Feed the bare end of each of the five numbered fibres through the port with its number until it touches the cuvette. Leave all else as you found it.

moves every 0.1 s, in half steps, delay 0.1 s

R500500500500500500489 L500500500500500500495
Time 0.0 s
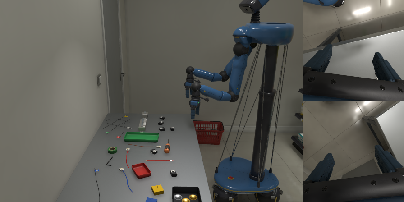C518 R583680827500600500453500412094e660638838 L581691732500600500453500412094e655656749

R499498508500496502500 L493498503499500504500
R495498519501492504460 L481498507498502512479
R488498541505484509466 L461498514498504512500
R482496564506476513460 L444498524499506506473
R475494583507468517460 L426496531500506500500
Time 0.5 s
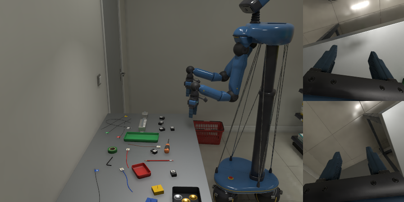C518 R580679836494600502464500407043e661639841 L573691735494600499451496413059e652656749

R471494597507460521460 L415496537501508496479
R474492605505458523472 L411496541501508494500
R477492606502458525500 L412496545501508492495
R484492605502458525500 L415494550501508492500
R488490603500458524500 L417494554501508496500
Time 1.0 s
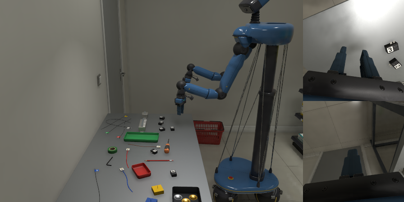C518 R574677864472596499502499400000e667642853 L549690747500600500444500417034e627649750

R492490602498460524500 L418494558500508500500
R498492601496460524500 L421494563500508502500
R504492602495460521500 L428494560502508502500
R509490601493460521500 L435496553502508502500
R510490593491462521500 L449496539
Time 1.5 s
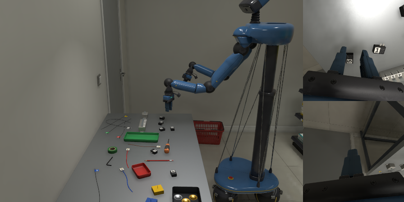C518 R574675892456587480540499408000e670641869 L528689763501600500438500421034e607636756

R512490581491466517500 L468498525500504502500
R511492562494474513500 L484498512
R508494540496484510500 L495498503
R505498519499492504500
R501498506
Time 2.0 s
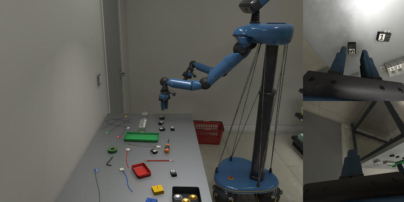C518 R576674907452581466558500419000e668636880 L523689767500600500437500423034e603632758

R500498500500500500500
hold
hold
B502502500
B507508498
B513515496
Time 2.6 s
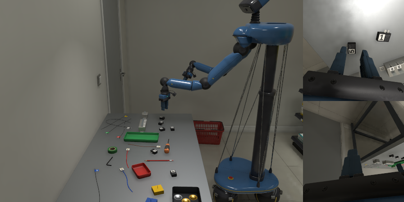C518 R575673907452580465559500419000e667636880 L523688767499600500437499423034e601632757

B519522495
B524528494
B527531493
R496502497 B527531493
B526530493
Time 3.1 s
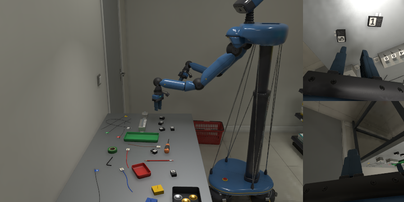C518 R562673904451581466557500418000e654636875 L507689764500600500435500424034e587632754

B523527493
B519522494
B513515496
B507508498
hold
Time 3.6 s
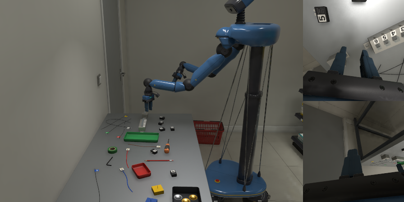C518 R548674900451581468555500416000e639636870 L489689763500600500433500425034e569632750

hold
B501501500
B502502500
B503503500
B503504499
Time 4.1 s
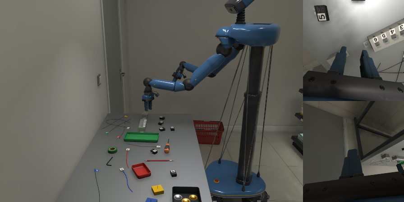C518 R548673900450580468555500416000e638636870 L489688763499600500433499426034e568632750

B504505499
B504505499
B504505499
B504505498
B505506498
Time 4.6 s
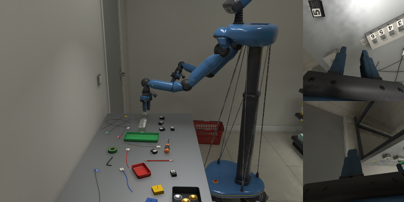C518 R545673900450581468555500416000e635636869 L486689762500600500433500426034e564632749

B506507499
B507507499
B507507498
B506508498
B506508498
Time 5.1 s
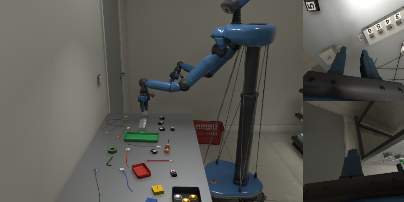C518 R540674899450581468554500416000e631636867 L480689762500600500433500426034e559632748

B507508498
B507508498
B507508498
B507508498
B507508498
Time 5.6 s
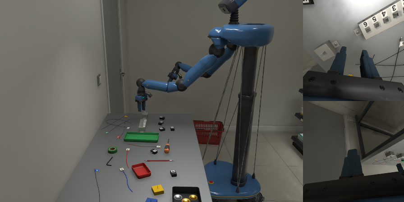C518 R536673898450581469553500415000e626636866 L475689761500600500432500427034e553632747

B507508499
B506508499
B506507498
B506507498
B506506499
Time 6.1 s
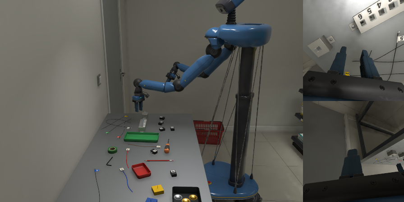C518 R532673897450581469553500415000e622636864 L470689761500600500431500427034e548632746

B505506499
B505505498
B504505498
B504505499
B503504500
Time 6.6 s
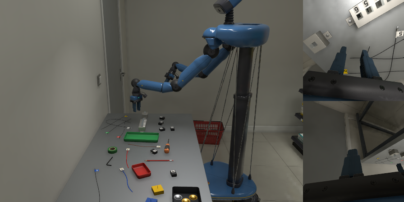C518 R529674897450581469552500415000e619636863 L466689761500600500431500428034e545632746

B503503499
B502502499
B502502500
hold
hold
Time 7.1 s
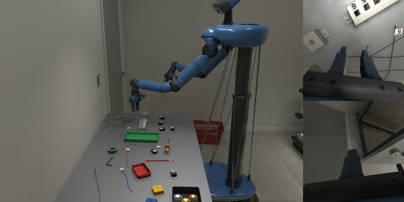C518 R527674896449581469552500415000e617636863 L464689760500600500431500428034e543632745

hold
hold
hold
hold
hold
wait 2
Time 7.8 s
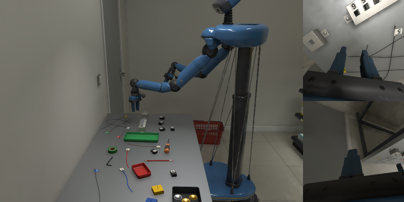C518 R527673896449581469552500415000e617636863 L464689760500600500431500428034e543632746

hold
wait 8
L501500494500490500500
L500500486500478500500
L498498475500462500500
L495498465500444500500
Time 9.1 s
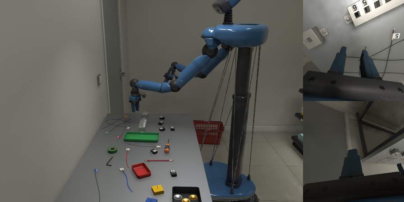C518 R527673896449581469552500415000e617636863 L464689757500600500444500417034e543633744

L495500455500428500500
L496500451500420500500
L496500449500416500500
L496500447500416500500
L498498447500416500500
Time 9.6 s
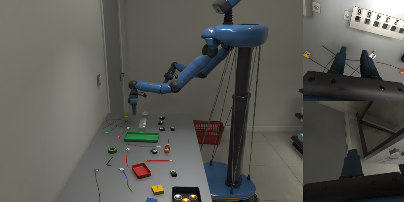C518 R527673896449581469552500415000e617636863 L462689744500600500516500401034e542633738

L500498449500414500500
L502500450500414500500
L502500448500416500500
L502500448500416500500
L502500448498416500500
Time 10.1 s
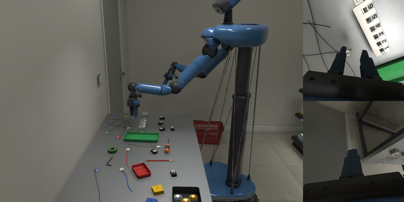C518 R527673896449581469552500415000e617636863 L462689731500600500578500437034e542633733

L503500454498424500500
L502498462500436500500
L502498472500454500500
L500498484500472500500
L501500492500488502500
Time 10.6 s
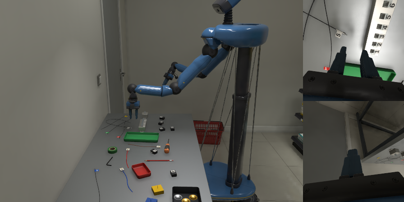C518 R527673896449581469552500415000e617636863 L463689721501600500600499493034e542633728

hold
L500500500500500500500
hold
hold
hold
B498504494
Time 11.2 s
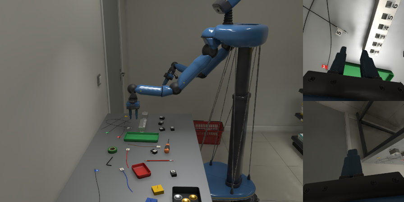C518 R527673896449581469552500415000e617636863 L463689720500600500600500494034e542633728

B493511483
B488518471
B485525461
B482531452
B479536445
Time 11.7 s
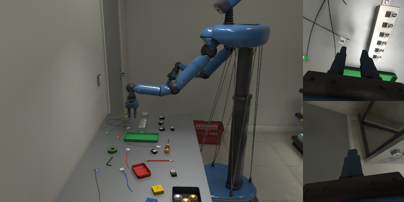C518 R540674898447581474543500410000e628636853 L459689729500600500599500484034e537633728

B477539440
B477542436
L500500500 B477542434
B477541436
B478538441
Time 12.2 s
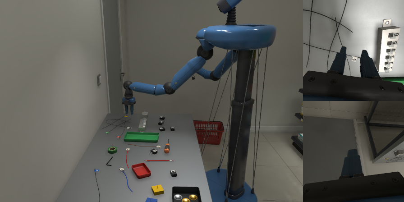C518 R571673894442581488521500402000e646636830 L452689750500600500592500461034e528633731

B480535447
B483529454
B486523464
B490516474
B495508486
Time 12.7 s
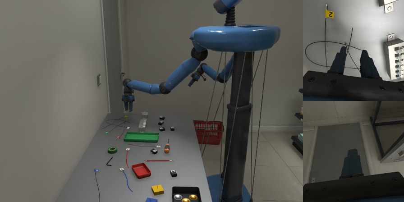C518 R592673887441581498504500400000e654636813 L450689765500600500584500446034e522633733

hold
hold
hold
hold
hold
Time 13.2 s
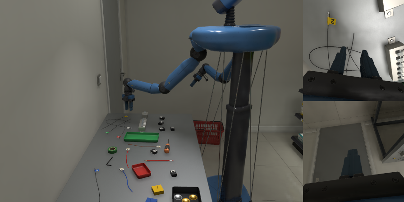C518 R594674887441581499502500400000e655636813 L450689768500600500583500444034e522633734

hold
hold
hold
hold
L500502500500500500491
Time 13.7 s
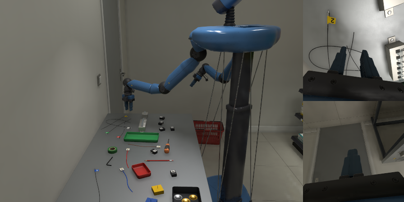C518 R594673887441581499502500400000e655636812 L450689767500600500583500445034e522633734

L500506498500500500481
L499518496
L499530496500500500478
L497542493
L497548493
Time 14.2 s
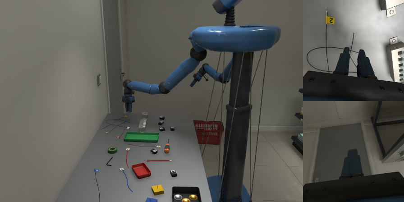C518 R594673887441581499502500400000e655636813 L450694767500600500583500445012e522633733

L497548493500498500500
L497542495
L497530495
L499518496
hold
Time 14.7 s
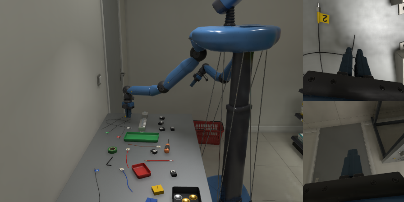C518 R594673887441581499502500400000e655636813 L449705765501600500584499445012e520631734

hold
hold
hold
L500510500
L500520498
L498524498
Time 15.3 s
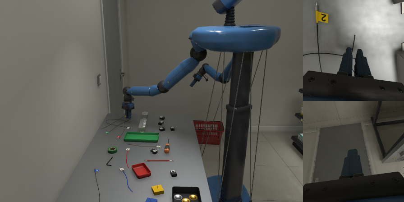C518 R594673887441581499502500400000e655636813 L449707765501600500584499445012e520630734

L498524498
L500518500
L502510500
hold
hold
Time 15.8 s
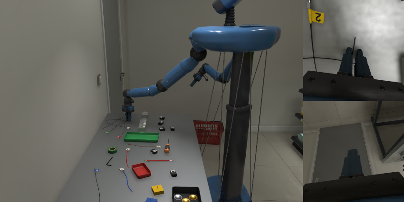C518 R594673887441581499502500400000e655636813 L449712765500600500584500445012e518629734

hold
L500502500500500500497
hold
hold
hold
L500502500500500500497
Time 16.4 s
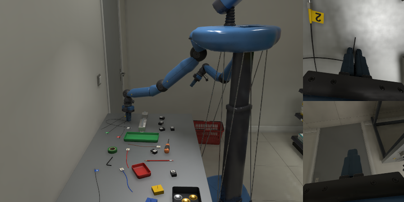C518 R594673887441581499502500400000e655636813 L449712765500600500584500445008e518629734

hold
L502502500500500500497
hold
hold
R490502496 L500494498
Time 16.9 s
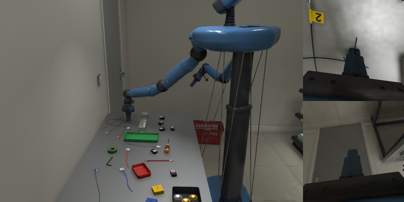C518 R594673887441581499502500400000e655636813 L449712765500600500584500445001e518629734

R481504491 L498484498
R466508485500498500500 L495464495
R451512478500496500500 L493446491
R438514472 L488430486502502502500
R430516469500496500500 L485418481503504507500
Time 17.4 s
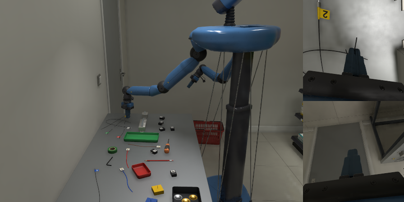C518 R583676882441581498504500400000e650636811 L447700763499600501583501445001e521632732

R426518468 L482412471502506510500
R426518468500496500500 L480410460504512515500
R426516468 L480412448503518517500
R426516468502496500500 L481416438501522518500
R426518466 L483420429499524518500
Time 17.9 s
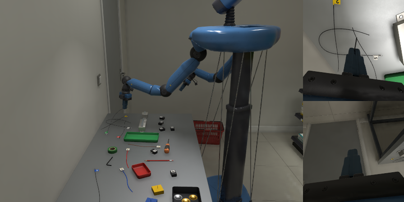C518 R562682874441581495508500400000e640633809 L442676751485599505574515435001e525637725

R428516469500496500500 L486424423497524520500
R436516472 L486428419495522519500
R445512477500498502500 L485434415493520519500
R462510482 L483440412491518519500
R478504488502498500500 L485442413489516519500
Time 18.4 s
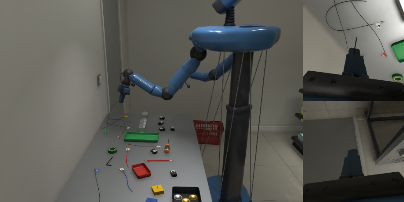C518 R546686867441580494510500401000e631627809 L437657729468595505556523420001e526640715

R489502494 L490436424487518520500
R498500500500500500500 L493428440487522520500
L501418468485526518500
L507414495483532520500
L514426526481538519500
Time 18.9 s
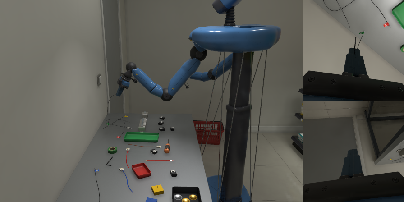C518 R544686866441581494511500401000e630626809 L436637716451587503531520407000e524639711

R500500500 L520446552481542517500
L525468577482546513500
L530486594482550509500
L533494602482550509500
L537498603482550509500
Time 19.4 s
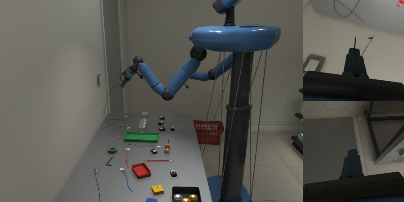C518 R544686866441581494511500401000e630626809 L444628737443582512485504401000e528641719

L543500602480552509500
L547498598480552509500
L552498597482552509500
L556498596482552509500
L561498592482552511500
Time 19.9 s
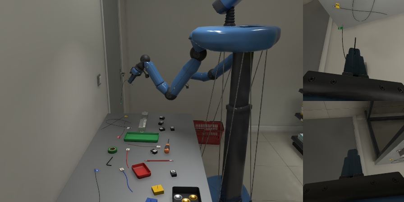C518 R544686866441581494511500401000e630626809 L455628762445580524444486418000e534643727

L565498589484552514500
L570498586484554514500
L574498582484554514500
L577498579483552516500
L579498575483554516500
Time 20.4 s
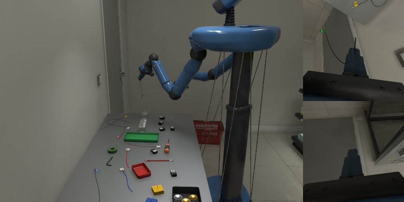C518 R544686866441581494511500401000e630626809 L477628788450578538415463463000e544646735

L584498572485554518500
L587498568487554518500
L591498563485554518500
L594498559487554520500
L597498555488554522500
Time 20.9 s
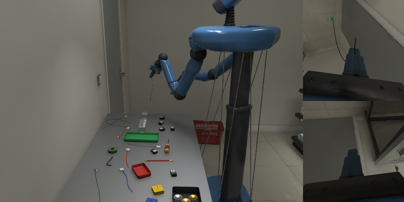C518 R544686866441581494511500401000e630626809 L499628805458576549416447510000e552647739

L600498550488556522500
L602498544488556522500
L603498538488556522500
L604498532490556523500
L607498529492556525500
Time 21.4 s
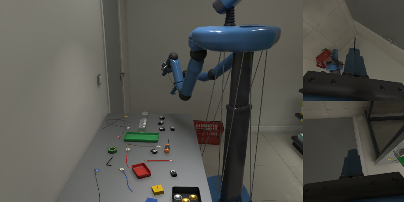C518 R544686866441581494511500401000e630626809 L529627818472574561452434558000e564649741

L608500523494556525500
L609498517494556525500
L610498511496558526500
L610498507498558528500
L609498501498556528500
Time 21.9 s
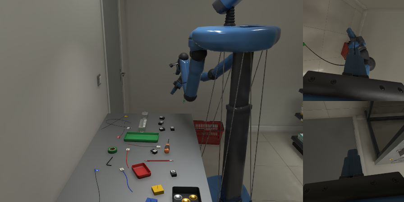C518 R544686866441581494511500401000e630626809 L560627823488572568507432573000e573651739

L606498494498554526500
L595498490498550524500
L580500490501544520500
L558500493502532512500
L535498495501518508500
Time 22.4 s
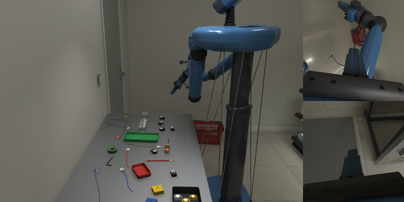C518 R545686866441581494511500401000e630626809 L583627821503571570550438561000e580652737

L514498498499508504500
L504500501
hold
hold
hold
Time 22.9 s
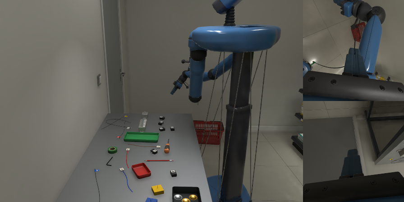C518 R544686866441581494511500401000e630626809 L585627820504572570553439559000e580652737

hold
hold
hold
B499501502
B495504510
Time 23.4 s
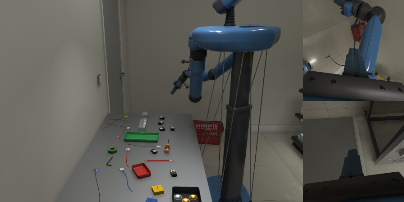C518 R544686866441581494511500401000e630626809 L585627820504572570553439559000e580652737

B488509523
B481514537
B474518550
B469521560
B465523567
